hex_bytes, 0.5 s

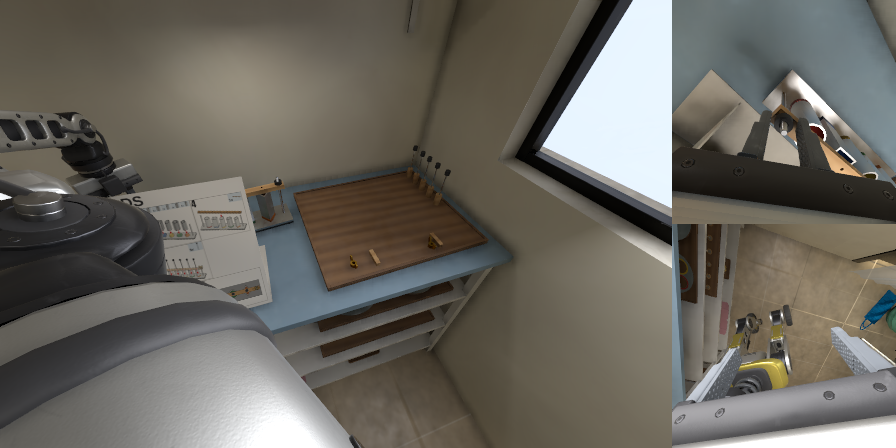R 292 134 -69, 0 100 0, 73 0 -68, 110. L -514 396 459, 0 100 1, 60 -1 80, 31. Base. Head 43 44. Camera 540, 0 69 72, 100 0 0

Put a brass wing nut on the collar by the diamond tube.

80080080080080080000080380858C800800800AB8800800800800800
